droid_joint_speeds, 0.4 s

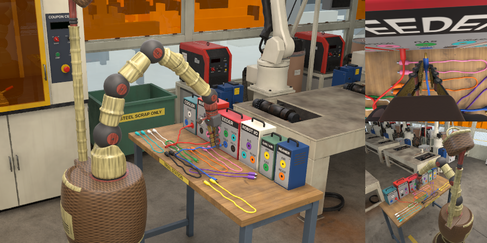R joints -1 14 27 93 0 35 1, 646 13 66, 19 0 -98, 0 -100 0, 14. Torso joints 170. Base. Camera -619 -1742 958, 49 81 -34, 86 -51 1

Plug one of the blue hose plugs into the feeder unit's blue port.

[0.01, 0.00, 0.00, 0.00, 0.00, 0.00, -0.01, 1.00, 0.000, 0.000, 0.000, 0.000]
